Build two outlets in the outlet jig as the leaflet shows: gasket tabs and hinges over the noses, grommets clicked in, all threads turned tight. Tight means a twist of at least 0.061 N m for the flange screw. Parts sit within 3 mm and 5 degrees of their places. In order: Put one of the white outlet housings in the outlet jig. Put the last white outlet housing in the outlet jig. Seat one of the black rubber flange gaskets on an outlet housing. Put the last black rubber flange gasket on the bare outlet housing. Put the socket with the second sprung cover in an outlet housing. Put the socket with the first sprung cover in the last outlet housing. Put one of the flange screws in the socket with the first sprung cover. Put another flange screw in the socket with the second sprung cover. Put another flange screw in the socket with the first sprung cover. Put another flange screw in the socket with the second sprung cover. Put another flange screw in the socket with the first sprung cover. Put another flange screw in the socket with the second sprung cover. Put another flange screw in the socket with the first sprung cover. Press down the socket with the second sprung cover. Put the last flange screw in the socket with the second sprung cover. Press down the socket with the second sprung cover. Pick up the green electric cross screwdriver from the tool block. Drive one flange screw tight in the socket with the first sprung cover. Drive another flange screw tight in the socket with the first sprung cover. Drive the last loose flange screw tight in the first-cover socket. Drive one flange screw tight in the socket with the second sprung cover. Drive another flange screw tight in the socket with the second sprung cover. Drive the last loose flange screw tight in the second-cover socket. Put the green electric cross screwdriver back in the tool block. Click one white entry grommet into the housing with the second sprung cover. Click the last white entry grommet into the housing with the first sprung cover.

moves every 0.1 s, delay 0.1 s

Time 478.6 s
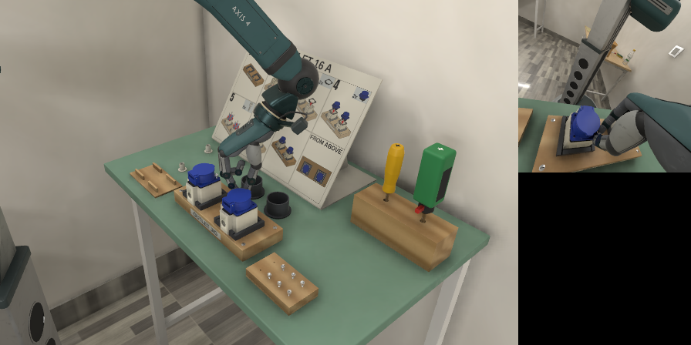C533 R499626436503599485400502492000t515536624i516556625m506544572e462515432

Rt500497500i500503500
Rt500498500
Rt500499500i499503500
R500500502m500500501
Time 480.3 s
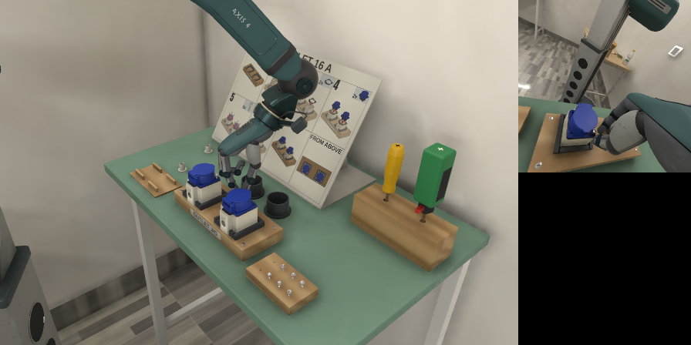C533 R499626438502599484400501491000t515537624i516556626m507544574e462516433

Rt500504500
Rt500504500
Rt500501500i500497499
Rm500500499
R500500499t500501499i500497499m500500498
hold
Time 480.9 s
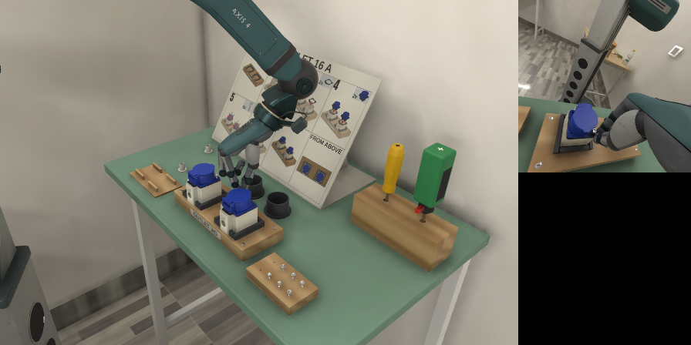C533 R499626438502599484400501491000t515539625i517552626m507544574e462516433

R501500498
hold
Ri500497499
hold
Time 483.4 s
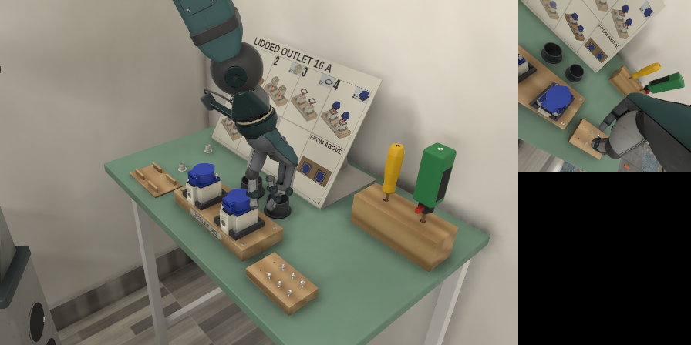C533 R511613405478593472587532537008t515531624i516563626m507544575e454478407

R503509474517541481500
R502519476517537483500
R501531483512525488500
R500540491506512493500
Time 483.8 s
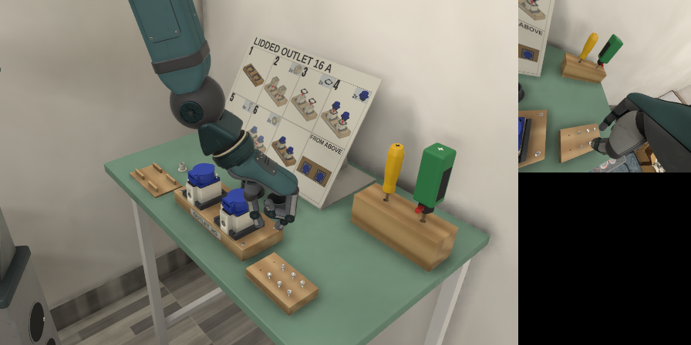C533 R513617396497600506598504481008t515531624i516563626m507544575e456481399

R500541497502504497500
R500535499
R499526500
R499519500
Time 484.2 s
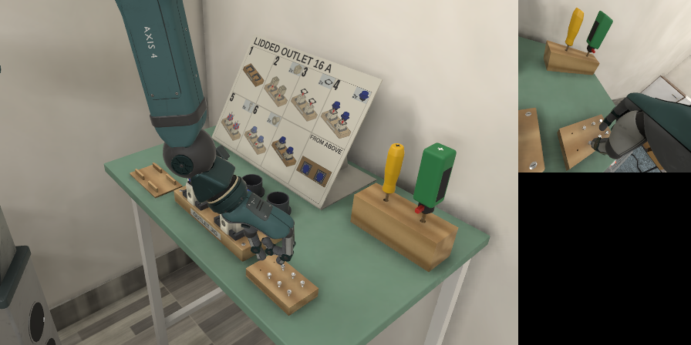C533 R514633394504599512595499470008t515531624i516563626m507544575e461496396

R500510500
R500503500
hold
hold
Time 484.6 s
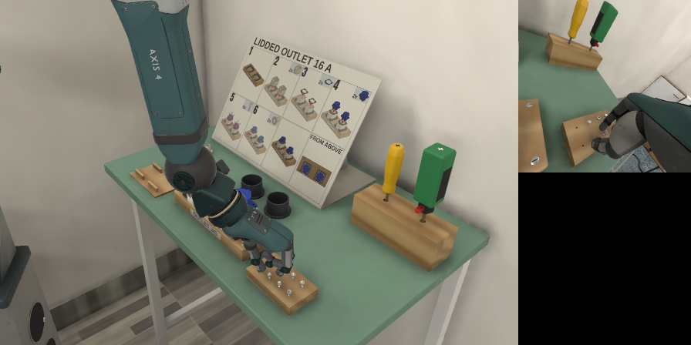C533 R514639394504599511596499470008t515531624i516563626m507544575e463501396

R499504500
R499507500
R499506500
R500504500
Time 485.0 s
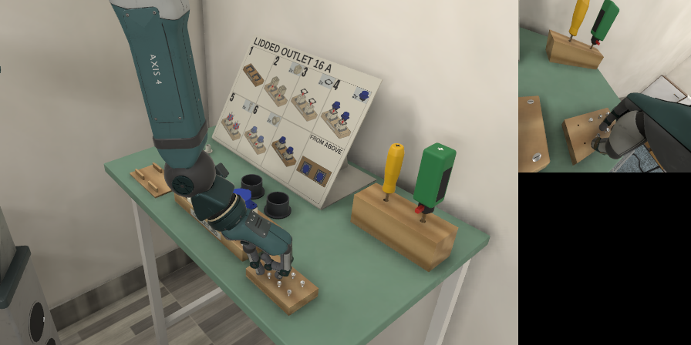C533 R513641394504599511596499470008t515531624i516563626m507544575e463503396

hold
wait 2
Rt500505500i500495500
hold
Rt500505500i500494500
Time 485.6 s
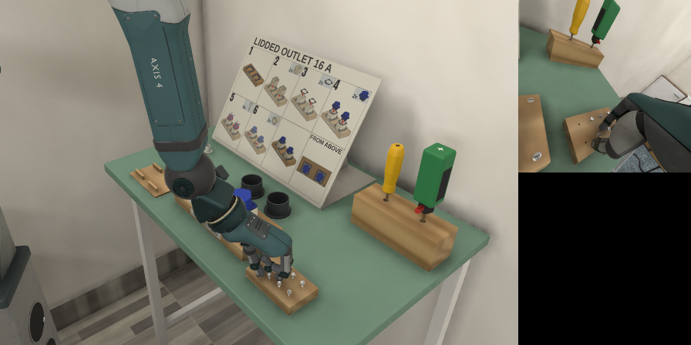C533 R513641394504599511596499471007t515531624i516562626m507544575e463504396

Rt500501500i500498500
Rt500501500i500498500m500500499
Rt500502500i500498500
Rt500501499
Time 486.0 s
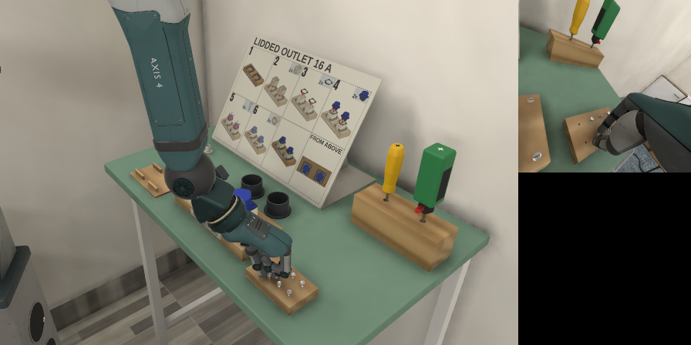C533 R513641394504599511596499471000t515535624i516558626m507544574e463504396

Ri500497499
Rt500501500m500500499
hold
Rt500502500
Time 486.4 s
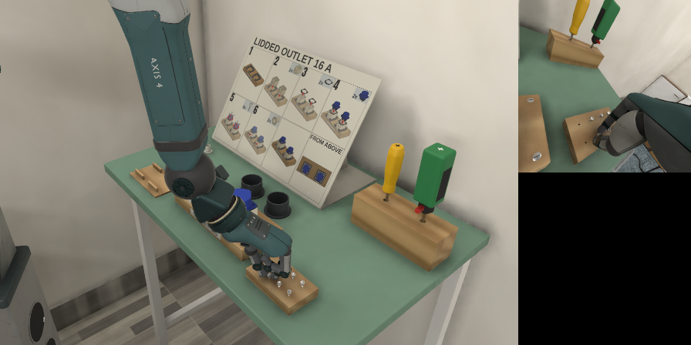C533 R513641394504599511596499471000t515536624i516556626m507544574e463504396

hold
hold
hold
hold
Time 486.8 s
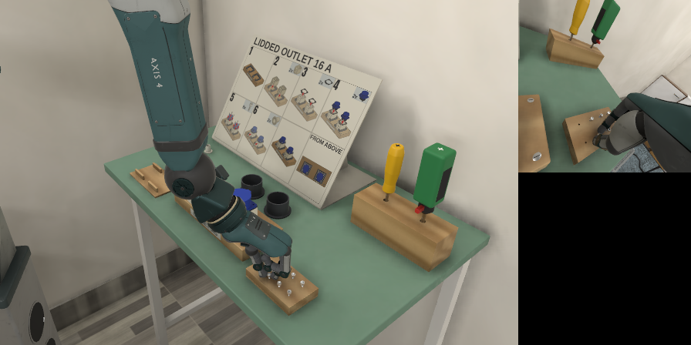C533 R513641394504599511596499471000t515536624i516556625m507544573e463504396

R500499500
R500497500
R500495500
R499493500
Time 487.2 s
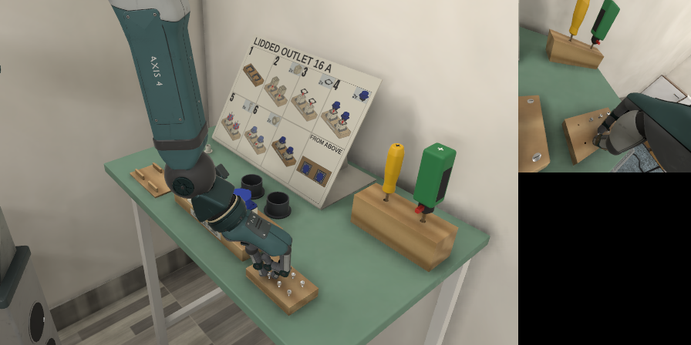C533 R513640394504599511596499471000t515536624i516556625m507544573e463503396

R499490500
R500485500
R500477500
R500466500
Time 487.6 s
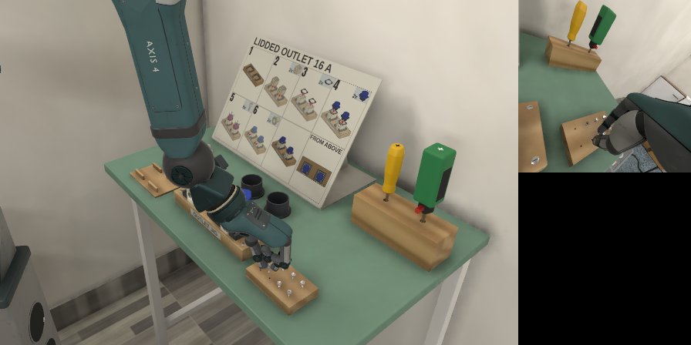C533 R513635394504599511596499470000t515536624i516556625m507544573e462499396

R499459506497494503500
R497457517492483509500
R495467527488472515500
R492484535485463519500
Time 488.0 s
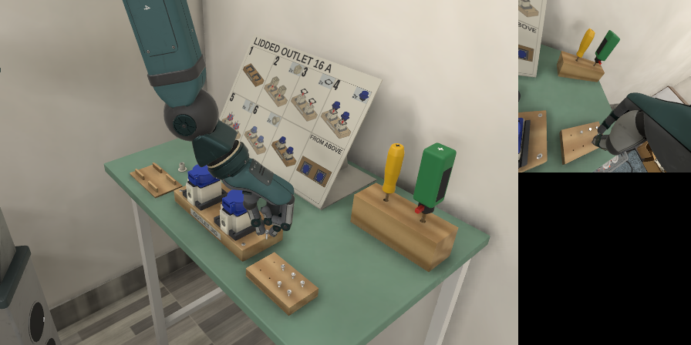C533 R512617398495600502599505487000t515536624i516556625m507544573e457483399

R490496539485458520500
R489501541486456519500
R487502541488455519500
R484503540489454518500
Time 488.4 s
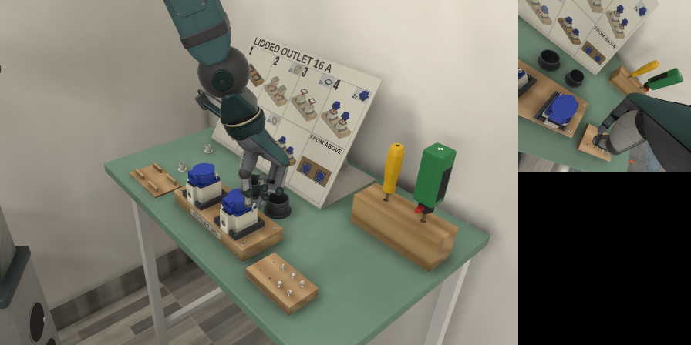C533 R506615413477592469583535543000t515536624i516556625m507544573e455478410

R483504539491453518500
R482503538493453518500
R481502536495453518500
R480502534496453518500
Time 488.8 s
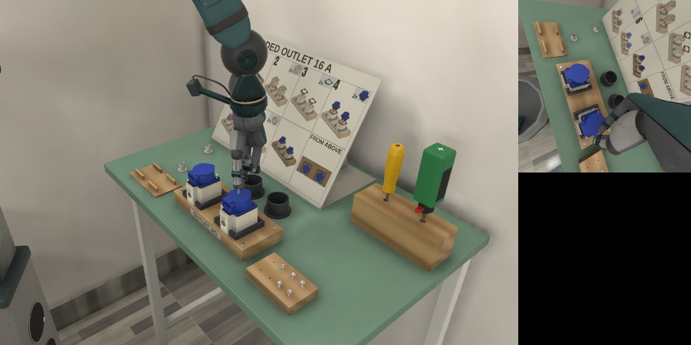C533 R498616428486581443525559577000t515536624i516556625m507544573e455482423

R480502532498453519500
R480502531500453520500
R481500529501454520500
R482499528503455522500
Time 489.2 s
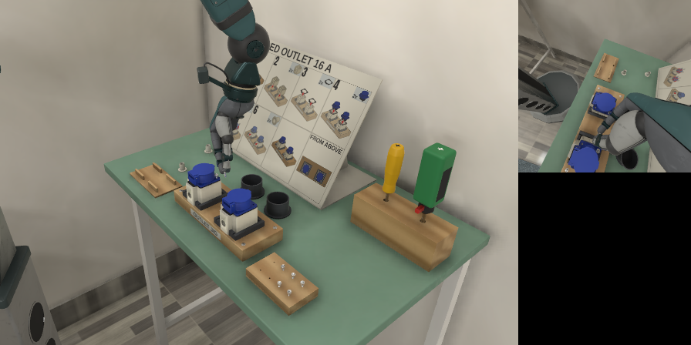C533 R490616442507578438453557567000t515536624i516556625m507544573e454487435

R483499527504457523500
R485499526506459523500
R487499524507463523500
R489499521507468522500
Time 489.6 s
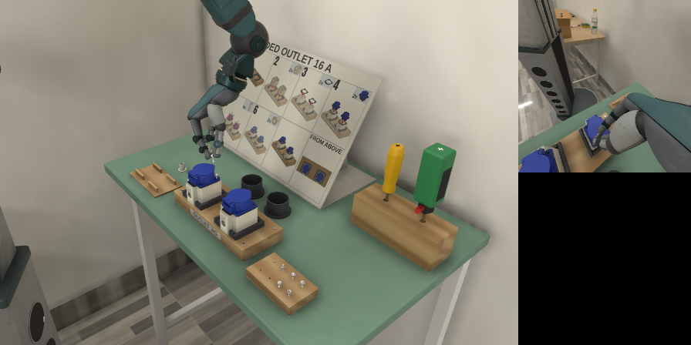C533 R483616454515587452407529522000t515536624i516556625m507544573e452495446

R492503517507475518500
R495510511505483513500
R497515505503490508500
R500516499
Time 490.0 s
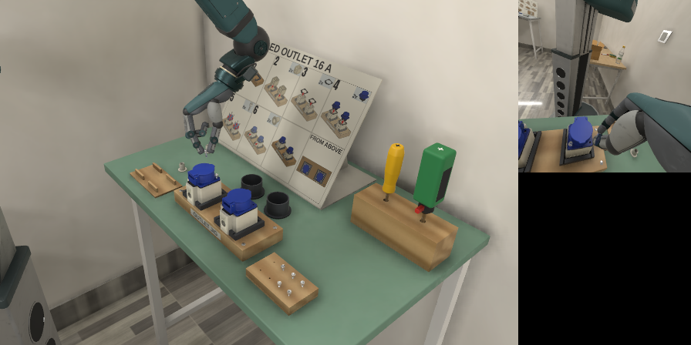C533 R479618461507593464401504491000t515536624i516556625m507544573e451505453

R501513497501500501500
hold
R500501499
hold
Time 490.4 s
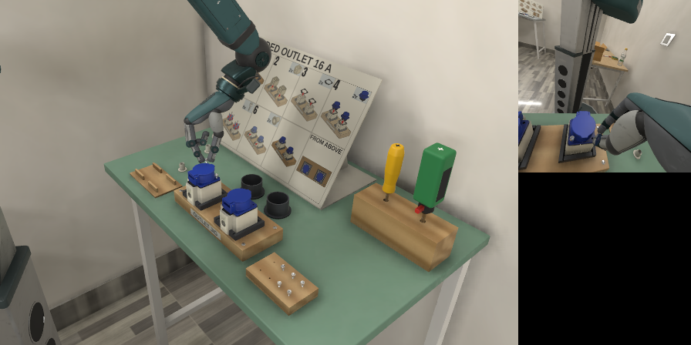C533 R479623461506593465401502489000t515536624i516556625m507544573e452510453

hold
R500501500500501499500
R500503499500501498500
R500503498
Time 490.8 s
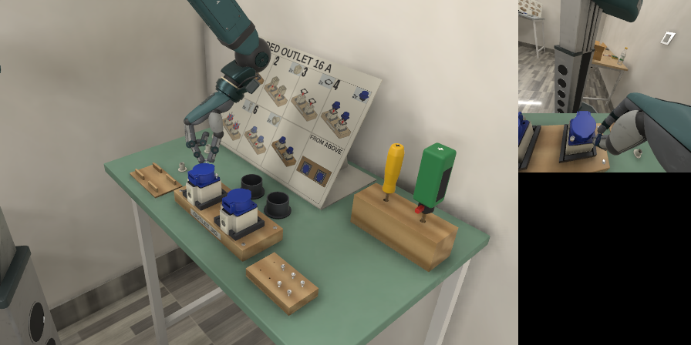C533 R479623460506593465401503490000t515536624i516556625m507544573e452510453

R500503499
R500503499
R500503499
R500503499500500500500
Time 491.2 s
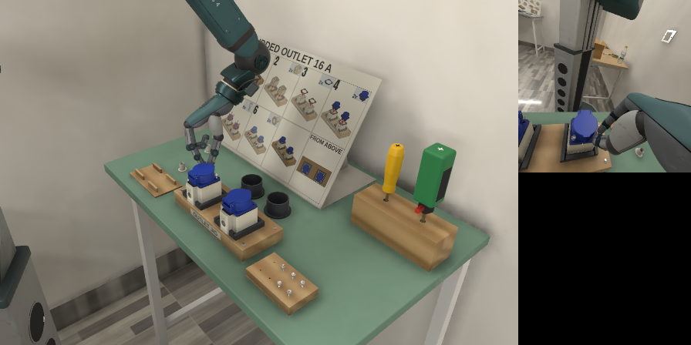C533 R479624460507593465401504490000t515536624i516556625m507544573e452511452

R500504499
hold
R500501500
hold
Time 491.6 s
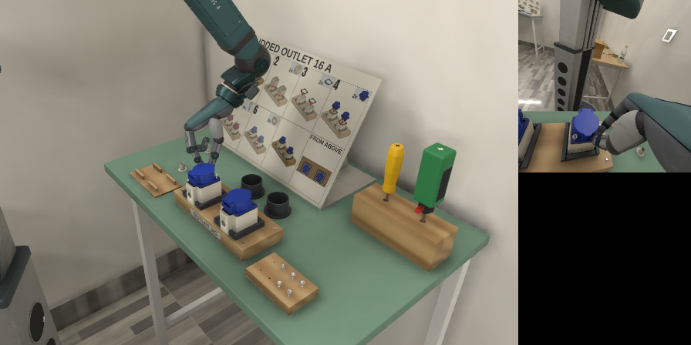C533 R479626460507593465401503491000t515536624i516556625m507544573e453512452

hold
Ri500499500
Rt500501500
Rt500499500i500501500
